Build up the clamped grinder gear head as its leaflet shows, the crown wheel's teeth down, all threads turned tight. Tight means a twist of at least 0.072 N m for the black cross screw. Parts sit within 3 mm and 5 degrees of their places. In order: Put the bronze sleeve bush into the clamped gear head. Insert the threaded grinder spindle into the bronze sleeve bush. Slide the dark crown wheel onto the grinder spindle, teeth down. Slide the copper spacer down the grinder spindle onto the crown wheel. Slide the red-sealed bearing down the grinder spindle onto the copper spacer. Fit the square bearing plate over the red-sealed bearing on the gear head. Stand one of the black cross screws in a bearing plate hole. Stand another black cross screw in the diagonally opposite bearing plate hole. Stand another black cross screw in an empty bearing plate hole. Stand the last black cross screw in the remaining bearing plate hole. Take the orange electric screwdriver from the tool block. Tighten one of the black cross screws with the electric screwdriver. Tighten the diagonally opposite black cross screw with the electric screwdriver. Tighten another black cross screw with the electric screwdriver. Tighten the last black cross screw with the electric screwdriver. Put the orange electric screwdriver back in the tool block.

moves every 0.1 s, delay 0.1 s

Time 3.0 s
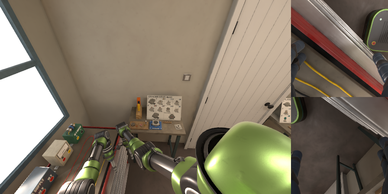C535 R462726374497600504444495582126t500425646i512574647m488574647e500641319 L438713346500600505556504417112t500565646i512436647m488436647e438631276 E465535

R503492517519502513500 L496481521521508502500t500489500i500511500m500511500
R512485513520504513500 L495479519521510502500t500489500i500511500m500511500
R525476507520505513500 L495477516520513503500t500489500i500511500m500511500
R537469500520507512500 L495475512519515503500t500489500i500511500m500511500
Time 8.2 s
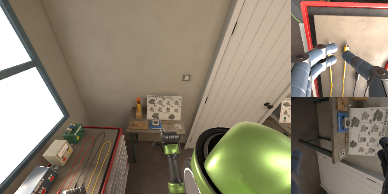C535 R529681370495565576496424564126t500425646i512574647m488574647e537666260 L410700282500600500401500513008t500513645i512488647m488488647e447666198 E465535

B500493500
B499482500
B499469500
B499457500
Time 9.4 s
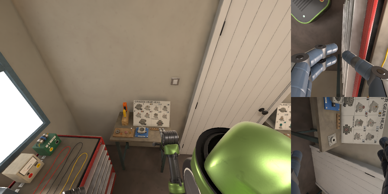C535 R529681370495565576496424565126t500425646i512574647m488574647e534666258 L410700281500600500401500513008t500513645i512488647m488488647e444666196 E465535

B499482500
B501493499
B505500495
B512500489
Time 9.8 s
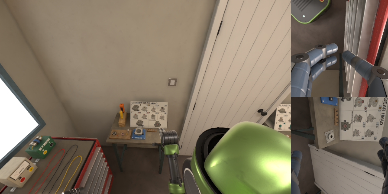C535 R528681370495565576496424565126t500425646i512574647m488574647e535666259 L409700281500600500401500513008t500513645i512488647m488488647e445666196 E465535

B520497483
R501502504500500500500 B528495476
R502503506 B534494469
B540492464
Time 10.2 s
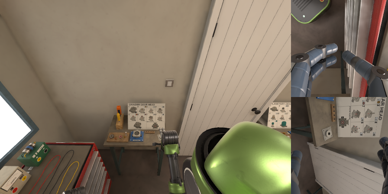C534 R529681371495564577495423564126t500425646i512574647m488574647e537666261 L410700283500600501401500513008t500513645i512488647m488488647e448666198 E465535

B546491459
B551491455
B554490450
B558489447
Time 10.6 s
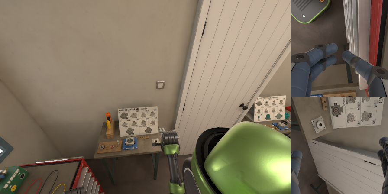C535 R529681371495564576495423564126t500425646i512574647m488574647e537666261 L410700282500600500401500513008t500513645i512488647m488488647e447666198 E465535

B560488445
B562488444
B563488443
B563488443
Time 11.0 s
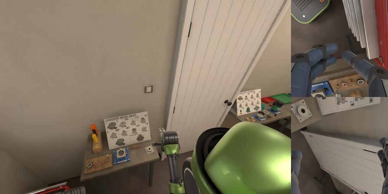C535 R529681370495564576495423564126t500425646i512574647m488574647e538666258 L410701282500600500401500513008t500513645i512488647m488488647e450666194 E465535

B562488444
B560488446
B557489448
B553490451
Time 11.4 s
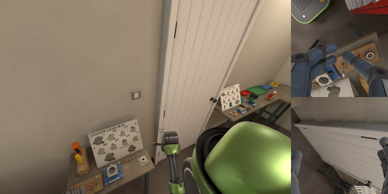C535 R530681370495564576495424564126t500425646i512574647m488574647e538666257 L411701281500600500401500513008t500513645i512488647m488488647e450666194 E465535

B549491455
B545492460
B539493465
B532494471
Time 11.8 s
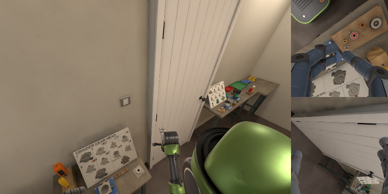C535 R530681370495564576495424564126t500425646i512574647m488574647e538666257 L410701281500600500401500513008t500513645i512488647m488488647e449666194 E465535

B525496477
B518497484
B511499490
hold
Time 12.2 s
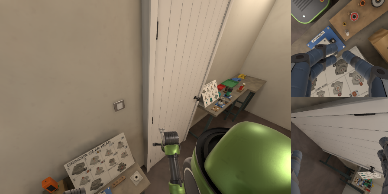C535 R530681369495565576495424564126t500425646i512574647m488574647e537666258 L411700281500600500401500513008t500513645i512488647m488488647e448666195 E465535

hold
hold
hold
hold
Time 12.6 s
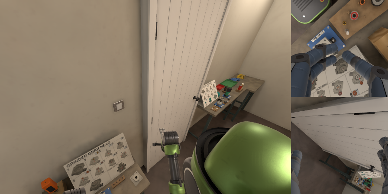C535 R529681370495564576496423564126t500425646i512574647m488574647e537666260 L410700282500600500401500513008t500513645i512488647m488488647e447666198 E465535

hold
hold
hold
hold
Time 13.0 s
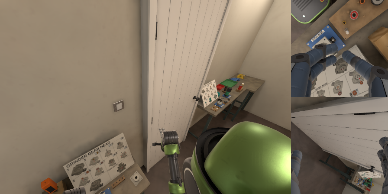C535 R529681370495564576495424564126t500425646i512574647m488574647e537666259 L410701281500600500401500513008t500513645i512488647m488488647e447666197 E465535

hold
R500503499e500503501 L500503499e500503501
R500510499e500511501 L500510500e500511501
R500520500e500520500 L500520500e500520501
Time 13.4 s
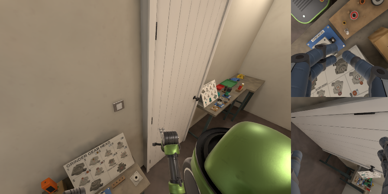C535 R529681370495564576495423564126t500425646i512574647m488574647e537666260 L410701282500600500401500513008t500513645i512488647m488488647e447666198 E465535

R500527499e500525499 L500527499e500526499
R500531499e500527498 L500531499e500527499
R500530498e500527498 L500530498e500527499
R501524498e500527501 L501525498e500527500
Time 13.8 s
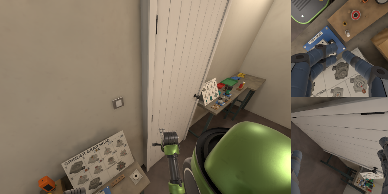C535 R529683370495564576495423564126t500425646i512574647m488574647e537665259 L410702282500600500401500513008t500513645i512488647m488488647e447665198 E465535

R501515499e500522503 L501516498e500522501
hold
R500501499 L500501500
hold
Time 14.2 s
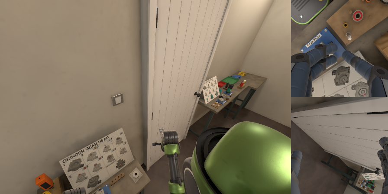C535 R529681370495564576495423564126t500425646i512574647m488574647e537666260 L410700282500600500401500513008t500513645i512488647m488488647e447666198 E465535

hold
hold
E504502
E522512
E552530
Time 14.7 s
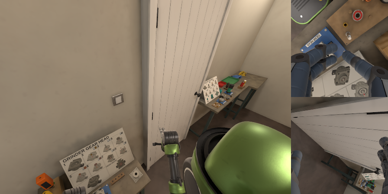C535 R532681370496564576497423564126t500425646i512574647m488574647e538666259 L411700284500600500401500515008t500513645i512488647m488488647e446666199 E466535

E586550
E616567
E634577
E639579
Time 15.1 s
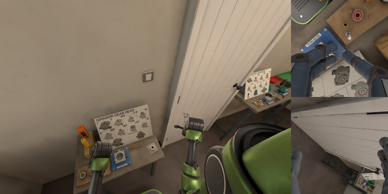C547 R579676351522564573519423562126t500425646i512574647m488574647e546661246 L436695311500600500412500547008t500513645i512488647m488488647e440661220 E486547

E627572
E602558
E566537
hold
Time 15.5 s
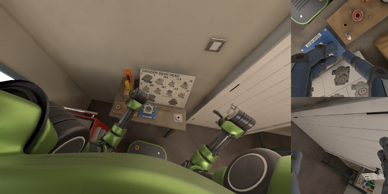C564 R629670300555564553547423545126t500425646i512574647m488574647e549655223 L485689335500600500446500584008t500513645i512488647m488488647e444655253 E516563

hold
hold
hold
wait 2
L497507489
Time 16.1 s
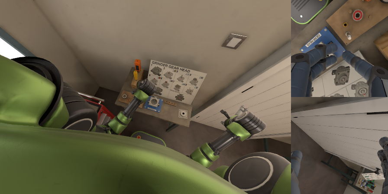C566 R634669290559564548550423541126t500425646i512574647m488574647e548654220 L493689336500600500453500588008t500513645i512488647m488488647e446654258 E520566

L494516480500499500500
L489530472
L485540473500498500500
L483548489
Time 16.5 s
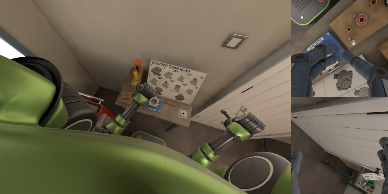C566 R634670290559564548550424541126t500425646i512574647m488574647e548654220 L492693332500600500452500588008t500513645i512488647m488488647e442654254 E520566

L484549508500498500500
L487542523
L491531527
L494517520
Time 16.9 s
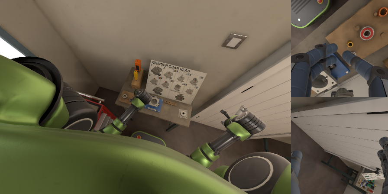C566 R634669290559564548550423541126t500425646i512574647m488574647e549654221 L487709332500600500451500587008t500513645i512488647m488488647e440653251 E520566

L497507510
hold
hold
hold
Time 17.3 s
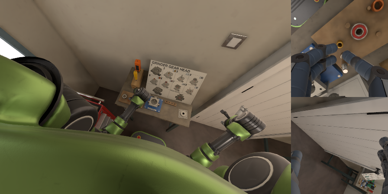C566 R634669290559564548550423541126t500425646i512574647m488574647e548654220 L485714337500600500451500587008t500513645i512488647m488488647e442654252 E520566

hold
L500507500
L500513499500499500500
L500515499
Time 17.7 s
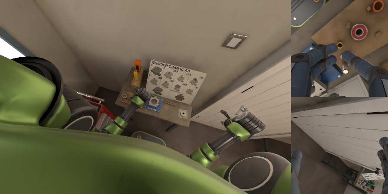C566 R634670290559564548550423541126t500425646i512574647m488574647e548654220 L485714337500600500451500587008t500513645i512488647m488488647e442654252 E520566

L500511499
L499506499
hold
hold
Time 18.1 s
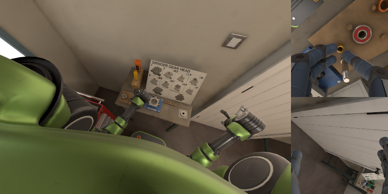C566 R634670290559564548550423541126t500425646i512574647m488574647e548654220 L485718337500600500450500586008t500513645i512488647m488488647e443654253 E520566

Lt500496500i500504500m500504500
Li500505500m500505500
Lt500496500i500505500m500505500
Lt500496500i500505500m500505500
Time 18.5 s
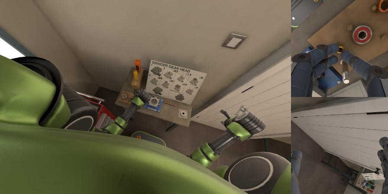C566 R634670290559564548550423541126t500425646i512574647m488574647e548654220 L485719337500600500450500586002t500510645i512491647m488492647e443654253 E520566

Lt500496500i500504500
Lt500498499i500502499m500501499
Lm500501499
hold
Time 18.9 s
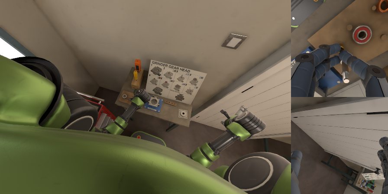C566 R634670290559564548550423541126t500425646i512574647m488574647e548654220 L485718337500600500450500586000t500508645i512493647m488495646e443654253 E520566

hold
hold
L500496499
L500491499
L500485499
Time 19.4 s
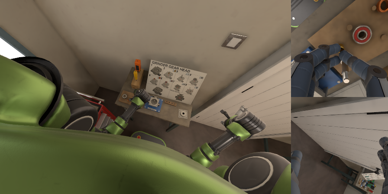C566 R634670290559564548550423541126t500425646i512574647m488574647e548654220 L485718337500600500450500586000t500508645i512493647m488495646e443654253 E520566

L499480499
L499474499500503500500
L501470499500506500500
L512473498500512500500
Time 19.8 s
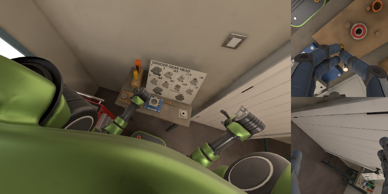C566 R634670290559564548550423541126t500425646i512574647m488574647e548654220 L485711336500600500451500587000t500508645i512493647m488495646e442654252 E520566

L527479496500517500500
L544487494500519500500
L555493493500518500500
L561498493500517500500
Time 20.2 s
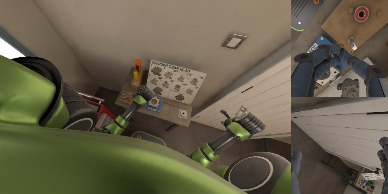C566 R634669290559564548550423541126t500425646i512574647m488574647e549654220 L495704336500600500468500595000t500508645i512493647m488495646e443654254 E520566

L560501493500517500500
L547505494500515499500
L530507495500512499500
L514506497500508499500
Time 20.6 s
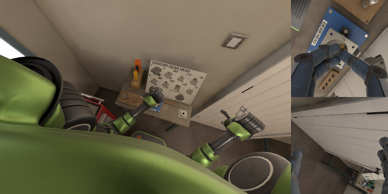C566 R634670290559564548550424541126t500425646i512574647m488574647e548654220 L514706333499600500488500599000t500508645i512493647m488495646e449655262 E520566

hold
hold
hold
hold
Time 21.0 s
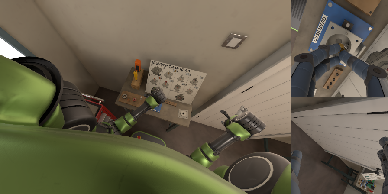C566 R634669290559564548550423541126t500425646i512574647m488574647e548654220 L516706333500600500491500600000t500508645i512493647m488495646e450655262 E520566

hold
L497507500
L495515500
L495522500
L496524500
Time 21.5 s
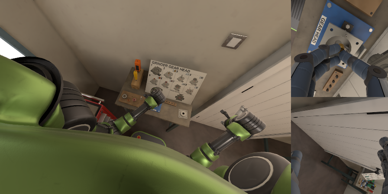C566 R634670290559564548550423541126t500425646i512574647m488574647e548654220 L515709333500600500491500600000t500508645i512493647m488495646e449655262 E520566

L498520499
L499514499
Lt500500499i500501499m500499500
Lt500502500i500499499m500497500
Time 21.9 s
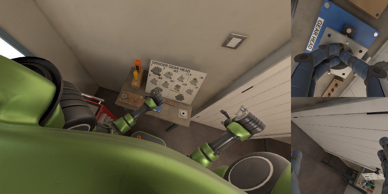C566 R634670290559564548550423541126t500425646i512574647m488574647e548654220 L515716333500600500491500600000t500508645i512493647m488495646e449655262 E520566

Lt500503501i500497500m500495501
hold
L499498499
L499497499i500497501
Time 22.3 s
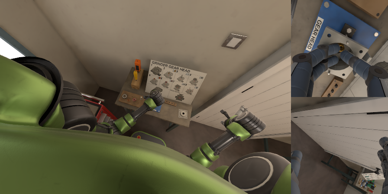C566 R634670290559564548550423541126t500425646i512574647m488574647e548654220 L515716333500600500491500600002t500511645i512492646m488491647e449655262 E520566

L499495499m500499500
L499493499
L499494499
Li500501500
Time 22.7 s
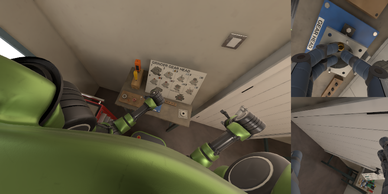C566 R634670290559564548550423541126t500425646i512574647m488574647e548654220 L515715333500600500491500600004t500511645i512490647m488490647e449655262 E520566

Li500501500
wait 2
L499495500
L499491500
L499487500
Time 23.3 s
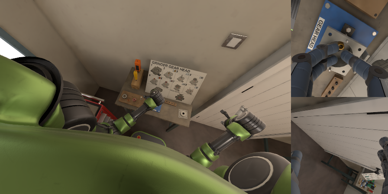C566 R634670290559564548550423541126t500425646i512574647m488574647e548654220 L515713333500600500491500600004t500511645i512490647m488490647e449655262 E520566

L498484499t500504500i500496500m500496500
L494484501500498500500t500507500i500493500m500493500
L487484504500496500500m500494500
L473489509500492500500
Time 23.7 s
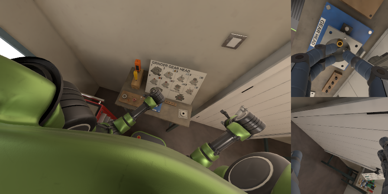C566 R634670290559564548550423541126t500425646i512574647m488574647e548654220 L514709334500600500490500600012t500515645i512486647m488486647e449655261 E520566

L461494514500488500500
L452498518500486500500
L450499519500485500500
L455500516500487500500
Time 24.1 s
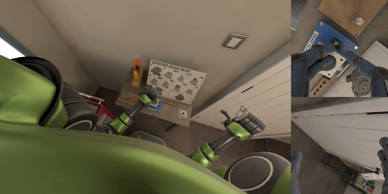C566 R634670290559564548550423541126t500425646i512574647m488574647e548654220 L501706339501600500477500597017t500518646i512484647m488484647e446654259 E520566

L465499513500489501500
L479499508
hold
L496500500
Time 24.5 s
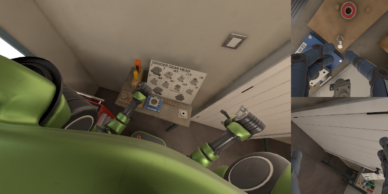C566 R634669290559564548550423541126t500425646i512574647m488574647e548654220 L491706343500600500466500594017t500518646i512484647m488484647e446654257 E520566

hold
hold
hold
L500507499
L500514500
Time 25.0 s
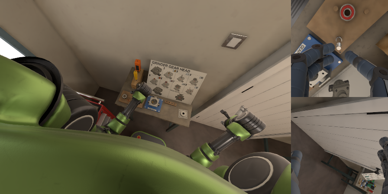C566 R634669290559564548550423541126t500425646i512574647m488574647e548654220 L490707343500600500466500594017t500518646i512484647m488484647e446654257 E520566

L500520500
L500521500
L499517499
L499512499
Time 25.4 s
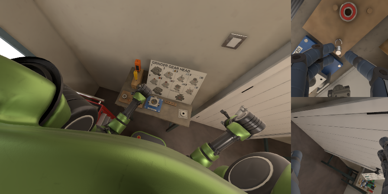C566 R634670290559564548550424541126t500425646i512574647m488574647e548654220 L490712343500600500466500594017t500518646i512484647m488484647e446654257 E520566

L499506499501500499500
hold
hold
L500500499t500496500i500505500m500505500
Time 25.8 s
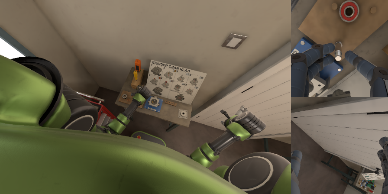C566 R634669290559564548550423541126t500425646i512574647m488574647e548654220 L490715343500600500466500594017t500518646i512484647m488484647e446654256 E520566

Lt500495500
Lt500495500i500505500m500505500
Lt500495500i500506500m500506500
Lt500495500i500506500m500506500
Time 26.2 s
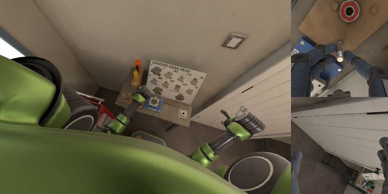C566 R634670290559564548550424541126t500425646i512574647m488574647e548654220 L490716343500600500466500594008t500513646i512488647m488488647e446654256 E520566

Lt500500499i500501500m500506500
Lt500495498i500506498m500503499
Lt500485493i500513494m500509495
Lt500477488i500520490m500515491
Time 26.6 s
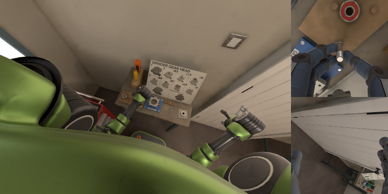C566 R634670290559564548550423541126t500425646i512574647m488574647e548654220 L490716343500600500466500594004t500512645i512489648m488494647e446654256 E520566

Lt500476486i500523488m500516491
Lt500479488i500526487m500512494
Lm500510495
hold
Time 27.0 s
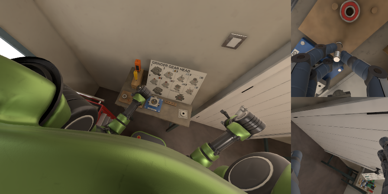C566 R634669290559564548550423541126t500425646i512574647m488574647e548654220 L490716343500600500466500594000t500507644i512488648m488502642e446654256 E520566

hold
L499494500
L499488500
L499481499
L501477499
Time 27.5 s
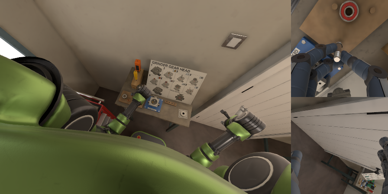C566 R634670290559564548550423541126t500425646i512574647m488574647e548654220 L490713343500600500466500594000t500507644i512488648m488502642e446654256 E520566

L506473497500502500500
L514472494500505500500
L528472488500509500500t500481490i500527486
L542475484500512500500
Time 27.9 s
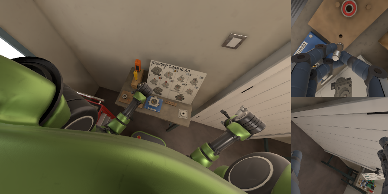C566 R634670290559564548550423541126t500425646i512574647m488574647e548654220 L493705342500600501469500595000t500507643i512488648m488502642e446654257 E520566

L553482480500514500500
L556491479500515500500
L549501481499513500500
L537508485499510500500
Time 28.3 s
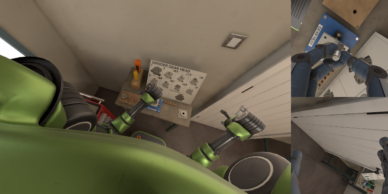C566 R634670290559564548550424541126t500425646i512574647m488574647e548654220 L510700336500600501485499599000t500507643i512488648m488502642e448655261 E520566

L521508491
R499499499
hold
hold
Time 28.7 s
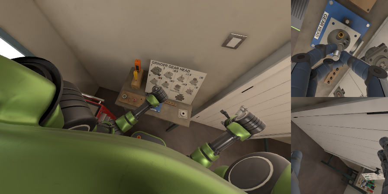C566 R634670290559564548550424541126t500425646i512574647m488574647e548654220 L518702333500600500491500600000t500507643i512488648m488502642e451655263 E520566

hold
Lt500482491i500528485
Lt500478488i500531483m500512493
L498501500498500501500t500474484i500534480m500515491
